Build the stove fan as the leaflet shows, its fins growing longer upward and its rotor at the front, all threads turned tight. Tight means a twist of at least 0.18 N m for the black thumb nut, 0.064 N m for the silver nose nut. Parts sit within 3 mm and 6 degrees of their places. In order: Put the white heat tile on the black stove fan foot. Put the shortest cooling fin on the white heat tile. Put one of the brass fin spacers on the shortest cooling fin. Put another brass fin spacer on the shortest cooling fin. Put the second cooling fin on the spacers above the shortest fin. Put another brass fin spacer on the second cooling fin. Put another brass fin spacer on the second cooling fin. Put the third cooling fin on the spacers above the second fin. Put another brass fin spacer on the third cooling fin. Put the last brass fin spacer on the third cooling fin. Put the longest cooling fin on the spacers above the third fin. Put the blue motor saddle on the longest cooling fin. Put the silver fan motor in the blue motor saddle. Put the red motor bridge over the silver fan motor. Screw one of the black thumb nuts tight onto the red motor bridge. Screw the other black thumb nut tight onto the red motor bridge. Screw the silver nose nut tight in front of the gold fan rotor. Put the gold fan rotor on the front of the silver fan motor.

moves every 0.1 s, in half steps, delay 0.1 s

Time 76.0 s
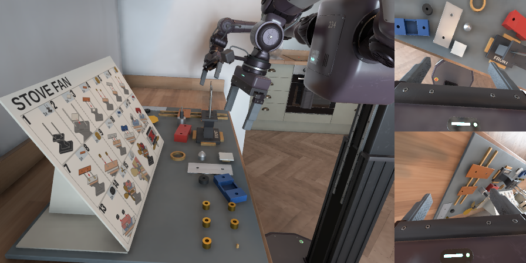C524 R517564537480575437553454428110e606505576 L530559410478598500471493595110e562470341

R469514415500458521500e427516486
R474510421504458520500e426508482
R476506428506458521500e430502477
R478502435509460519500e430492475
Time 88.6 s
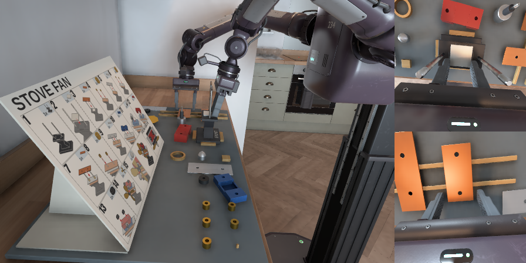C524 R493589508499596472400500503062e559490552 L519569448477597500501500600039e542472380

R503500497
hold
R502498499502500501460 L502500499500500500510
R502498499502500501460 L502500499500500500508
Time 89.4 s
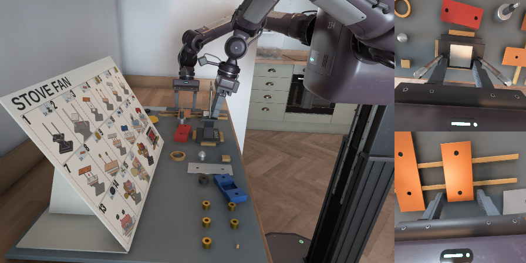C524 R493589508499596472400500503062e559491553 L519570448477597500501500600047e542472380

hold
hold
R502498499500500500460
R502498499500500500490
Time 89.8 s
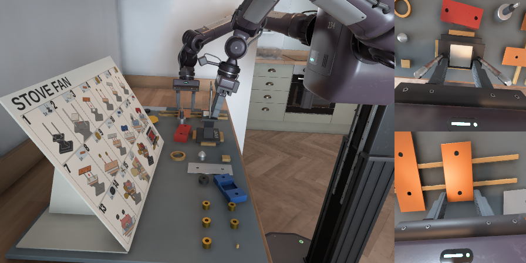C524 R493589508499596472400500503050e559491553 L519569448477597500501500600047e542472380

R502498499500500500490
R502498499500500500490
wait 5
R503488497 L509492497
R504472493 L518484495
R507446477 L527476487
R514422460 L530474471501502502500e513480471
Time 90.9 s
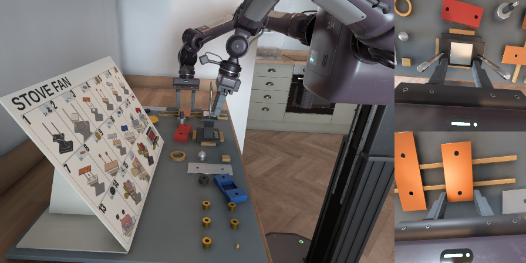C524 R493587508499596472400500503050e559490553 L520568448477597500501500600047e543471379

R520408441 L517484438503504505500
R524404428 L498500403502506507483
R525406418500498500500 L486514381502506509500
R524410413 L482520373501506511500e549522385
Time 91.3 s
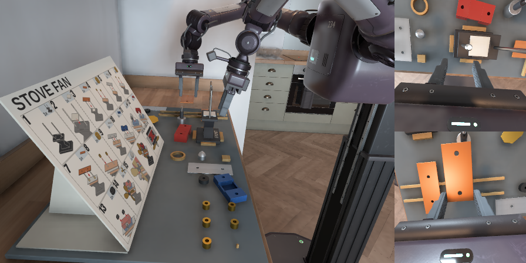C524 R496568497499596472400500503050e561483552 L523565435474597502504499600047e547469365

R527420410 L482522373499506510500e561528387
R530428407 L483522376500506508500e577536385
R534438402 L483524376502506509500e589564385
R533450399 L483524378501506511500e599590392
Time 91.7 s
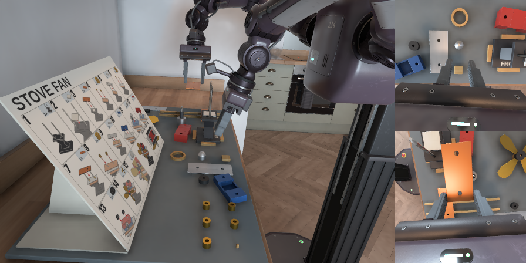C524 R501550476499596473400500502050e558475546 L518570407467594504509499600030e561476339

R527468418 L482526371499506510500e613592409
R519482445 L482526373499506510500e616580433
R509492476 L483524378499506510500e614566455
L485522385499506510500e600548474
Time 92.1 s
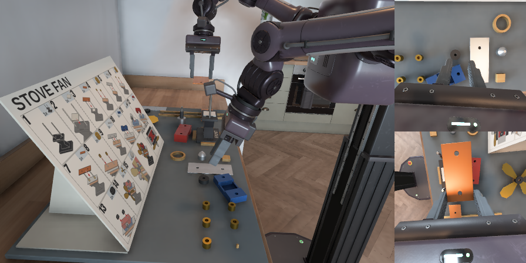C524 R507543459499596473400500502050e554471537 L514575382462592507513498599030e586495318

L489516413500506508500
L493510441498504506500
L496504472499502504500
hold
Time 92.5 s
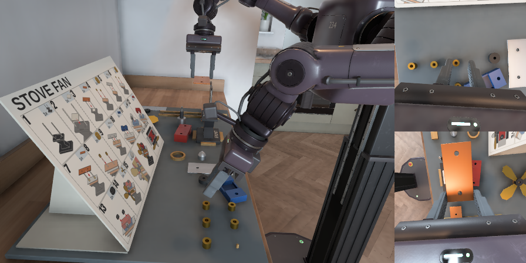C524 R507542457499596472400500502050e554471536 L510580359456589508518499598030e603503314

R504498501 L501498502
hold
hold
hold
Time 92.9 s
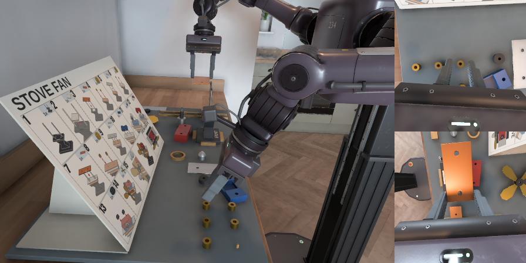C524 R507543457499596472400500502050e554471536 L510580358455589508518500598030e604503314

R503498505
L501496504
R501498504
hold
hold
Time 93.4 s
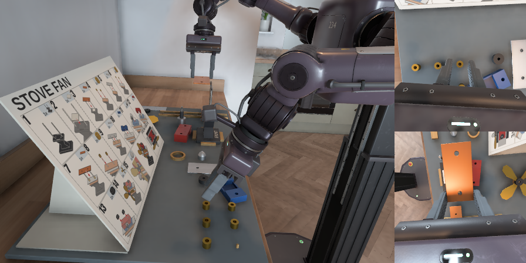C524 R507542458499596472400500502050e554471536 L510580358455589508518500598030e604503314

hold
R523498501
R539500501
R541502504
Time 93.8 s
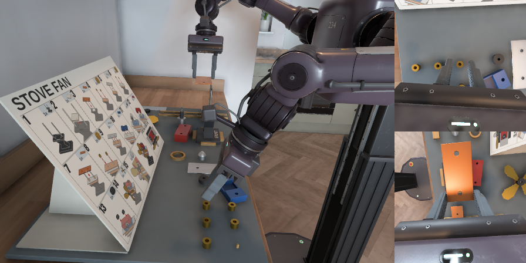C524 R510543457499596473400500502050e554471537 L510580358455589508518500598030e604503314

R532502504
R518504501
R506508500
R504512501
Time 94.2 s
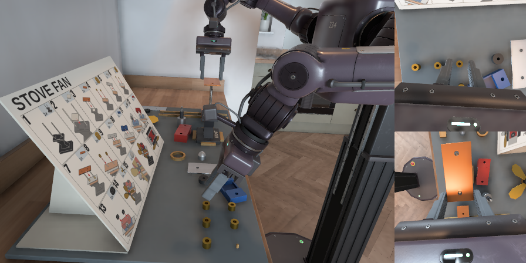C524 R515544458499596472400500502050e556472540 L510580358455589508518500598030e604503314

R504512501
R503506503
hold
hold
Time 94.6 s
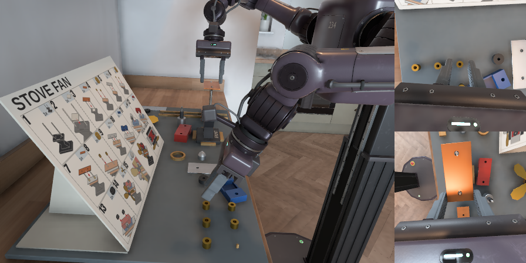C524 R515546458499596473400500502050e555473540 L510580358455589508518500598030e604503314

hold
R502508501
R502522501
R503540503
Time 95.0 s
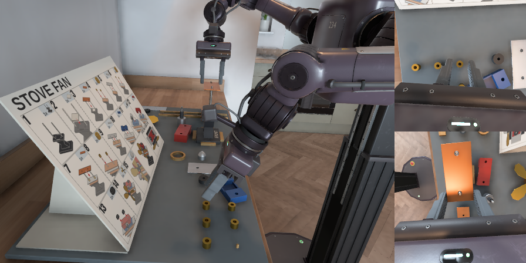C524 R515548457499596473400500502050e555474540 L510580358455589508518500598030e604503314

R503558503 L501500502
R503584503 L499512502
R501600502 L494524500
R503594503506498495500e481530488 L494532500
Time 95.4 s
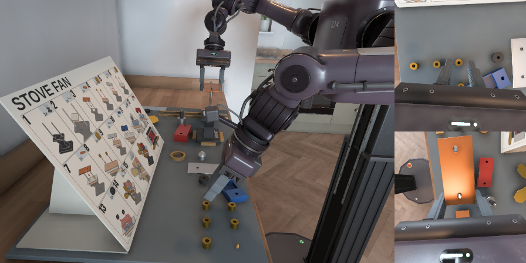C524 R515555457498596471400498502050e554477541 L510582358455589508518500598030e603503314

R505576506 L499536502
R506558506 L501526502
R506548506 L502514501
R506540506 L499504502
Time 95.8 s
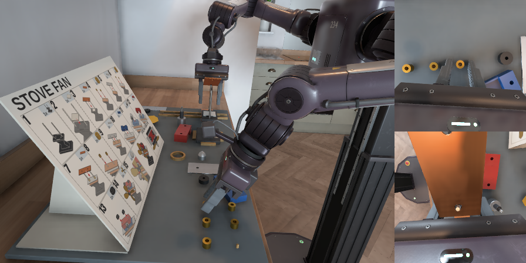C524 R515565457498596472400499501050e552481540 L510589358455589509518500598030e601503315

hold
hold
R506526506501500498514 L499498502500500500470
hold
hold
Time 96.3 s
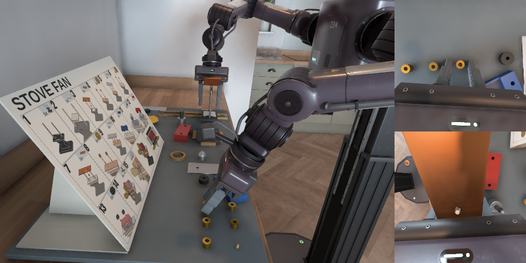C524 R515566457498596472400499501049e551482540 L510589358455589509518500598030e601503315

L501498502
hold
hold
hold
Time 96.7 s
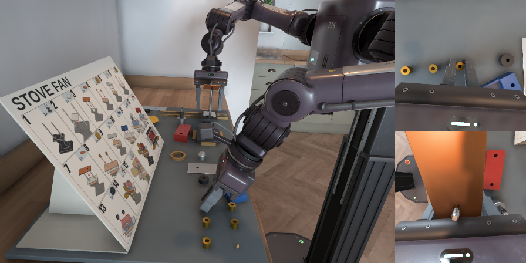C524 R515570457499596472400500501064e551483540 L509589358455589509518500598015e601503314

hold
hold
R501500502
hold
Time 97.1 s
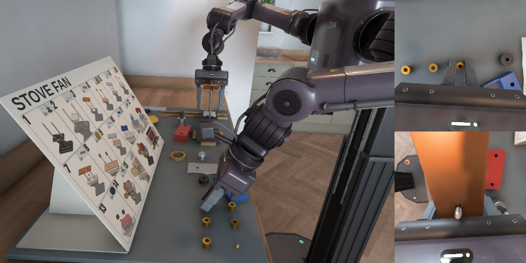C524 R515569457499596472400500501064e551483540 L509589358455589509518500598015e601503314

hold
R503492503496500501500
R504480501489500501500
R502468501479500500500
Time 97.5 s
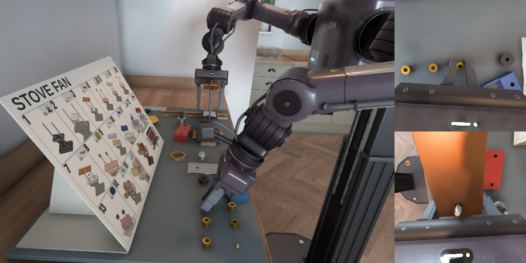C524 R515568458499595470400499502064e552483541 L509589358455589509518499598015e602503314

R502458501473500500500
R501454502471500500500
R502454501471498500500
R502456501473498500500
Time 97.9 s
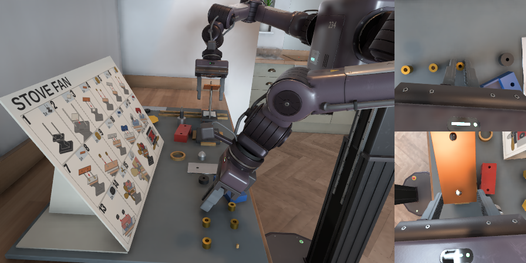C524 R515559457499587451400500502064e558486551 L509589358455589508518500598015e601503314

R502460501477500499500
R503472503485500500500
R503484503492500500500
R502492501
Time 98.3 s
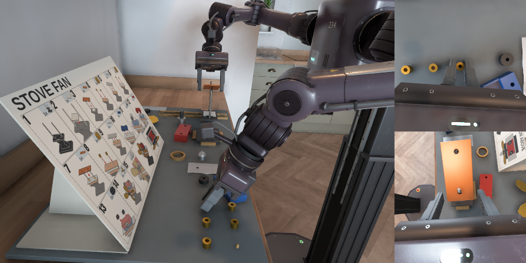C524 R515552458499580440400500501064e564489558 L509589358455589508518500598015e601503314

hold
hold
hold
R504500501502500501460
R504500501504500501460
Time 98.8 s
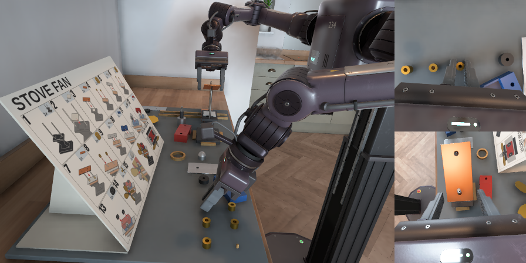C524 R515551457500579439400500501064e565489558 L509589358455589509518500598015e601503314

R504500501504500501460
hold
R503498503500500500460
R503498503500500500490
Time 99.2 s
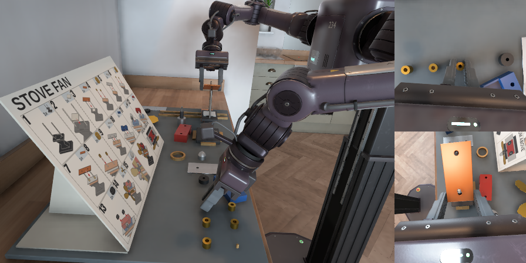C524 R515552457499580441400500501050e564488557 L509589358455589509518500598015e601503314

R503498503500500500490
R503498503500500500490
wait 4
R503496503502500501500
R503492503506500500500
R503488503513500500500
R501484502515500500500
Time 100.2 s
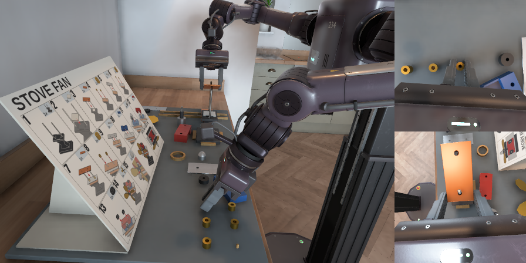C524 R515551457499583444400500501050e564487556 L509589358455589509518500598015e602503314

R501482502517500499500
R504482501521500498500
R504480501523500499500e478456456
R501480502523500499500e481454452
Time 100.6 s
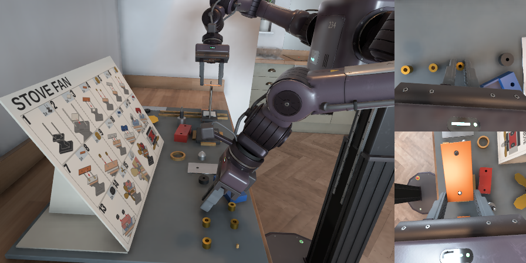C524 R515548457501590457400501501050e560481550 L509589358455589508518500598015e602503314

R503482503521502498500
R503484503519502499500
R503490503
hold
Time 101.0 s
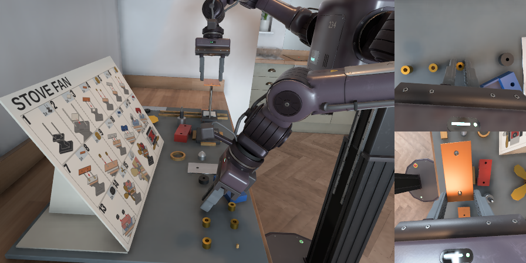C524 R515544458501596471400502502050e556472541 L509589358455589509518499598015e601503314

hold
hold
hold
hold
R502498499
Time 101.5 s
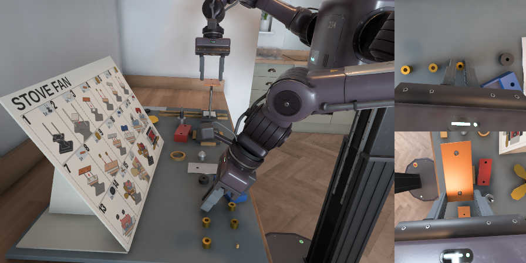C524 R515544458501596471400502502050e556472541 L509589358455589509518500598015e601503314

hold
hold
R503498503500500500500
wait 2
R503498503502500501500
R503500503501500502500
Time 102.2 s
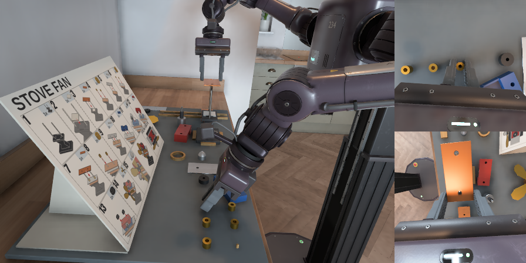C524 R515544457501596471400502502050e556472540 L509589358455589509518500598015e601503314

R502502501
R504504501
R503508503
R503508503
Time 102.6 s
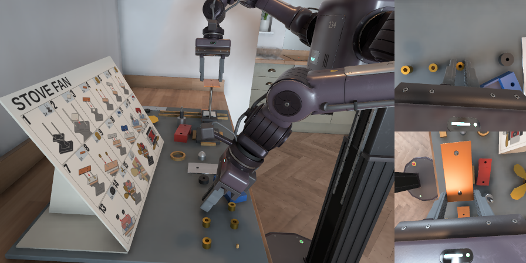C524 R515545457500596472400501502050e556472540 L509589358455589509518500598015e601503314

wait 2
R504498501
hold
R503500503
R503502503
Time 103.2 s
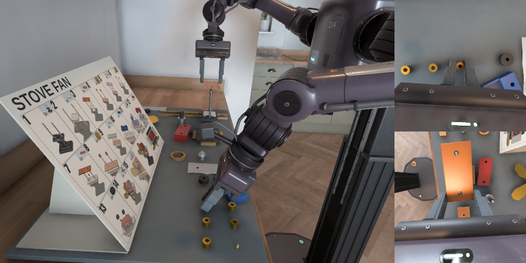C524 R515546457500596472400501502050e555472540 L509589358455589509518500598015e601503314

R503506503
R503508503
R503510503
R504512501
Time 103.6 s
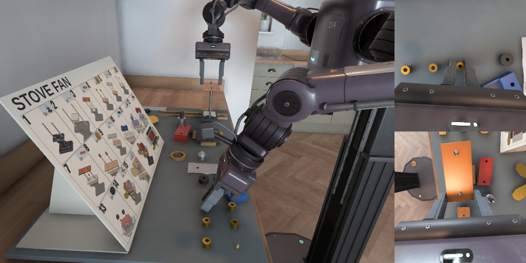C524 R515548458500596472400501502050e555473540 L509589358455589509518500598015e601503314

R504508501
hold
hold
R502508501
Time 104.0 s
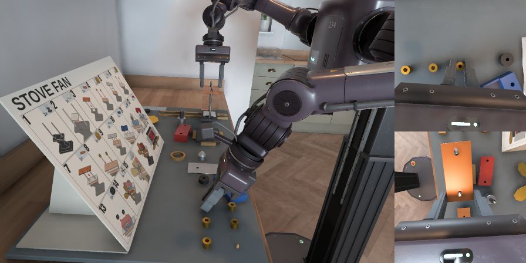C524 R515550458500596472400501502050e555474540 L509589358455589509518500598015e602503314

R501518502
R501532502
R503542503
R504548501
